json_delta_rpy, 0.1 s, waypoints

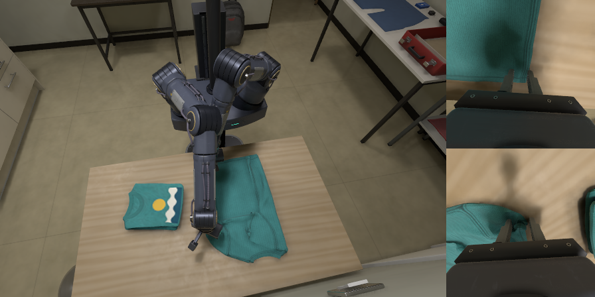R 612 -142 19, 0 0 -100, -58 -81 0, 37. L 318 -80 18, 0 0 -100, 0 -100 0, 28. Base. Camera 802 -128 969, -51 11 -85, 19 98 1

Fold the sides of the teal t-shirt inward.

{"right": {"position": {"x": -0.1, "y": -0.5, "z": -3.1}}, "left": {"position": {"x": 0.3, "y": -0.1, "z": -4.2}}, "base": {"forward": 0.0, "left": 0.1, "turn_left": 0.0}}
